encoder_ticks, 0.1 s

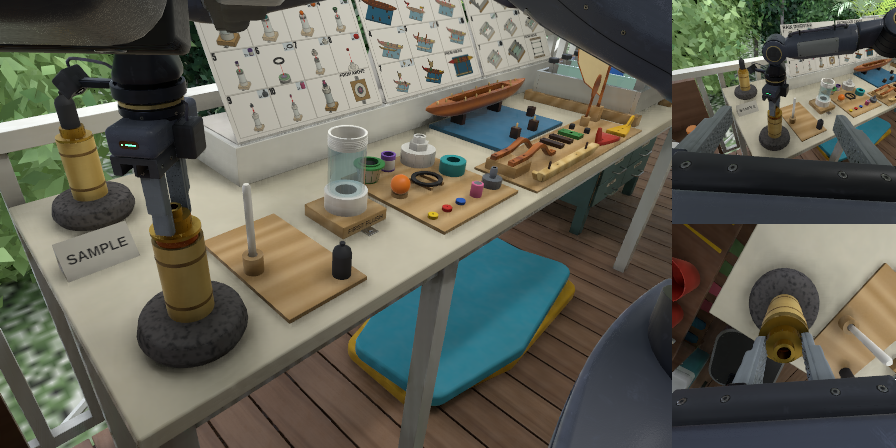R joints -1 69 39 56 -56 78 -166, 608 -32 181, 0 0 -100, 46 -89 0, 36. L joints 21 -24 -4 136 68 56 63, 352 181 444, 69 -67 -27, -71 -70 -4, 110. Torso joints 579. Camera 198 246 456, 47 -71 -53, -83 -56 2
2032,2833,2491,2690,1407,2938,160,36,2285,1780,2003,3597,2818,2681,2760,110,579

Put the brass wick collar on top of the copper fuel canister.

2033,2837,2488,2692,1405,2931,161,0,2285,1779,2003,3597,2818,2681,2759,110,579
